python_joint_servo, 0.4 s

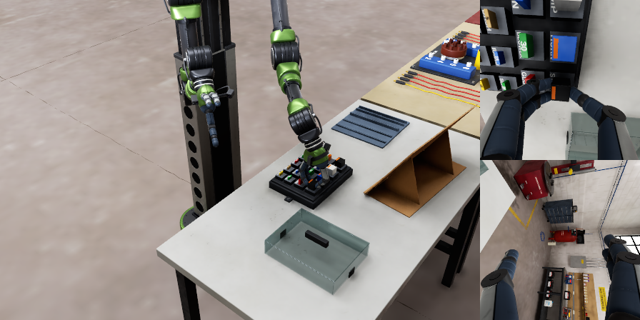R joints 31 -1 141 0 -100 0, 502 -469 1259, 85 -49 -17, 15 -8 99, 126, tips 0 -75 146, 12 74 147, -12 74 147. L joints -37 34 47 -28 -55 -128, 597 -127 902, -5 -2 -100, 100 6 -6, 21, tips 0 20 144, 12 -19 145, -12 -18 146. Torso joints 763. Base. Camera 1425 -1189 1966, -61 54 -58, 68 73 -4
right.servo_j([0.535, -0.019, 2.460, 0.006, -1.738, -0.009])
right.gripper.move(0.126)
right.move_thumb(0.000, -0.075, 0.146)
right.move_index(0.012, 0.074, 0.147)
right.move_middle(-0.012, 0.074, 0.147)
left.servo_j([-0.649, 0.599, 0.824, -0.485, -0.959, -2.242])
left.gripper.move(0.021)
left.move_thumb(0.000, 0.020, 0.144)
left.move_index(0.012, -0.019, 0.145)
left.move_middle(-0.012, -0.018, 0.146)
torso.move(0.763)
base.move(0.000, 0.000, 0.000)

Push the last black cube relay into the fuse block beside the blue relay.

right.servo_j([0.533, -0.012, 2.454, 0.004, -1.741, -0.008])
left.servo_j([-0.649, 0.608, 0.767, -0.499, -0.922, -2.218])
left.gripper.move(0.006)
left.move_thumb(0.000, -0.003, 0.134)
left.move_index(0.012, 0.000, 0.138)
left.move_middle(-0.012, 0.003, 0.138)
torso.move(0.762)
